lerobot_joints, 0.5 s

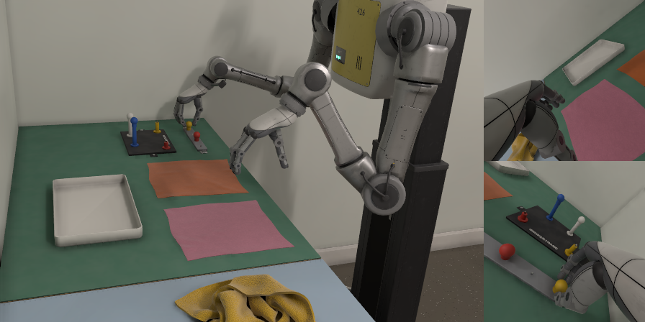R joints -12 33 22 108 44 -69 -12, 432 -587 837, 0 0 -100, 100 1 0, 21, tips 15 31 134, 25 69 136, 7 69 136, -11 70 131. L joints 6 6 -21 144 -8 -113 20, 445 198 990, 0 0 -100, -100 0 0, 104, tips 9 10 133, 25 -112 135, 6 -113 135, -11 -113 131. Torso joints 811. Base. Camera 881 1317 1477, -31 -88 -37, -95 31 5
{"right_j1.pos": -12.0, "right_j2.pos": 32.9, "right_j3.pos": 22.2, "right_j4.pos": 107.9, "right_j5.pos": 44.1, "right_j6.pos": -69.3, "right_j7.pos": -12.2, "right_grip.pos": 21, "right_thumb_x.pos": 15.4, "right_thumb_y.pos": 31.4, "right_thumb_z.pos": 134.2, "right_index_x.pos": 24.7, "right_index_y.pos": 69.1, "right_index_z.pos": 135.6, "right_middle_x.pos": 6.5, "right_middle_y.pos": 68.7, "right_middle_z.pos": 135.5, "right_ring_x.pos": -11.0, "right_ring_y.pos": 69.6, "right_ring_z.pos": 131.5, "left_j1.pos": 6.2, "left_j2.pos": 6.0, "left_j3.pos": -21.5, "left_j4.pos": 143.9, "left_j5.pos": -7.7, "left_j6.pos": -113.1, "left_j7.pos": 20.0, "left_grip.pos": 100, "left_thumb_x.pos": 8.8, "left_thumb_y.pos": 10.0, "left_thumb_z.pos": 133.1, "left_index_x.pos": 24.9, "left_index_y.pos": -112.4, "left_index_z.pos": 134.9, "left_middle_x.pos": 6.5, "left_middle_y.pos": -112.6, "left_middle_z.pos": 135.3, "left_ring_x.pos": -11.4, "left_ring_y.pos": -113.3, "left_ring_z.pos": 131.3, "t1.pos": 811.4, "forward.pos": 0.0, "left.pos": 0.0, "turn_left.pos": 0.0}

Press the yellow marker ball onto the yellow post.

{"right_j1.pos": -12.1, "right_j2.pos": 32.8, "right_j3.pos": 22.1, "right_j4.pos": 108.0, "right_j5.pos": 44.0, "right_j6.pos": -69.3, "right_j7.pos": -12.2, "right_grip.pos": 2, "right_thumb_x.pos": 18.2, "right_thumb_y.pos": 59.5, "right_thumb_z.pos": 124.5, "right_index_x.pos": 22.8, "right_index_y.pos": 52.5, "right_index_z.pos": 130.6, "right_middle_x.pos": 6.6, "right_middle_y.pos": 60.3, "right_middle_z.pos": 133.0, "right_ring_x.pos": -11.0, "right_ring_y.pos": 62.0, "right_ring_z.pos": 131.5, "left_j1.pos": 6.2, "left_j2.pos": 6.0, "left_j3.pos": -21.5, "left_j4.pos": 143.9, "left_j5.pos": -7.7, "left_j6.pos": -113.1, "left_j7.pos": 20.0, "left_grip.pos": 100, "left_thumb_x.pos": 8.8, "left_thumb_y.pos": 10.0, "left_thumb_z.pos": 133.1, "left_index_x.pos": 24.9, "left_index_y.pos": -112.4, "left_index_z.pos": 134.9, "left_middle_x.pos": 6.5, "left_middle_y.pos": -112.6, "left_middle_z.pos": 135.3, "left_ring_x.pos": -11.4, "left_ring_y.pos": -113.3, "left_ring_z.pos": 131.3, "t1.pos": 811.4, "forward.pos": 0.0, "left.pos": 0.0, "turn_left.pos": 0.0}
